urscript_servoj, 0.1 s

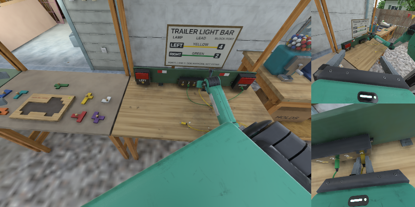R joints 2 32 23 96 -161 68 16, 560 -662 54, 58 -36 -73, -55 -84 -1, 14. L joints 40 44 -7 105 -61 81 -45, 554 240 432, 9 -97 -23, -99 -8 -9, 110. Torso joints 636. Base. Camera 123 -37 662, 56 -30 -77, -47 -88 0
servoj([0.0407, 0.5626, 0.4086, 1.6680, -2.8047, 1.1798, 0.2852]) # right
rq_move(223) # right
servoj([0.7051, 0.7667, -0.1187, 1.8319, -1.0618, 1.4133, -0.7873]) # left
rq_move(0) # left
set_torso([0.636])
set_base([0.000, 0.000, 0.0000])

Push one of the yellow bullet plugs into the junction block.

servoj([0.0393, 0.5619, 0.4089, 1.6717, -2.8042, 1.1825, 0.2855]) # right
rq_move(189) # right
set_base([0.000, 0.000, 0.0002])
